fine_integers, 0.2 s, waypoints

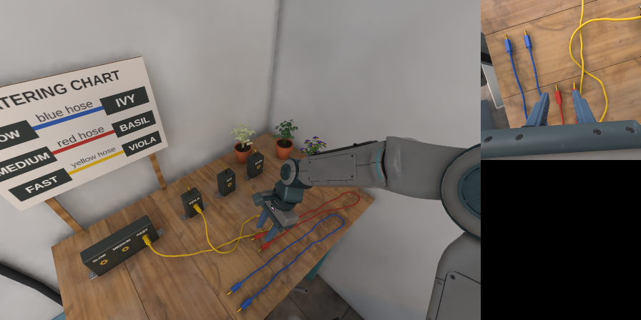R 263 397 954, -34 10 -94, 29 96 0, 36. Base. Head 46 43. Camera -19 209 1550, 51 52 -68, 72 -70 0
26332,39705,95355,-4009,-27563,-778,3636,0,0,0,7999,7501

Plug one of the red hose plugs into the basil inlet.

26925,38362,93343,-2698,-27777,-464,3636,2,1,-1,7996,7501
